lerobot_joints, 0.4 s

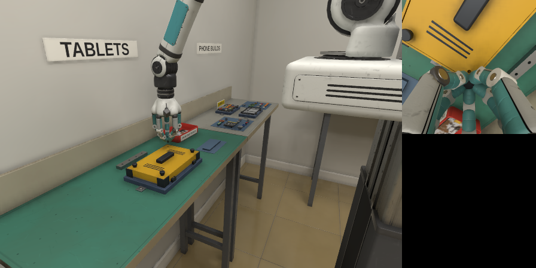R joints 4 51 100 0 28 14, 589 -33 85, 0 0 -100, 95 -31 0, 9, tips 0 -13 146, 12 -4 146, 7 10 146, -7 10 146, -12 -4 146. Torso joints 866. Base. Camera 105 640 401, 43 -83 -35, -89 -46 1
{"j1.pos": 3.7, "j2.pos": 51.1, "j3.pos": 100.3, "j4.pos": 0.2, "j5.pos": 28.3, "j6.pos": 14.1, "grip.pos": 5, "thumb_x.pos": 0.0, "thumb_y.pos": -13.1, "thumb_z.pos": 145.7, "index_x.pos": 12.0, "index_y.pos": -3.7, "index_z.pos": 146.2, "middle_x.pos": 7.0, "middle_y.pos": 9.7, "middle_z.pos": 146.2, "ring_x.pos": -6.9, "ring_y.pos": 9.8, "ring_z.pos": 145.9, "little_x.pos": -12.1, "little_y.pos": -3.6, "little_z.pos": 146.0, "t1.pos": 866.1, "forward.pos": 0.0, "left.pos": 0.0, "turn_left.pos": 0.0}

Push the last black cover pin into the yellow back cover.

{"j1.pos": 3.7, "j2.pos": 52.3, "j3.pos": 99.6, "j4.pos": 0.1, "j5.pos": 27.9, "j6.pos": 14.2, "grip.pos": 24, "thumb_x.pos": 0.0, "thumb_y.pos": 18.9, "thumb_z.pos": 119.7, "index_x.pos": -30.0, "index_y.pos": 9.3, "index_z.pos": 102.2, "middle_x.pos": -18.0, "middle_y.pos": -25.3, "middle_z.pos": 102.2, "ring_x.pos": 18.1, "ring_y.pos": -25.2, "ring_z.pos": 103.9, "little_x.pos": 29.0, "little_y.pos": 9.4, "little_z.pos": 103.0, "t1.pos": 866.1, "forward.pos": 0.0, "left.pos": 0.1, "turn_left.pos": 0.0}
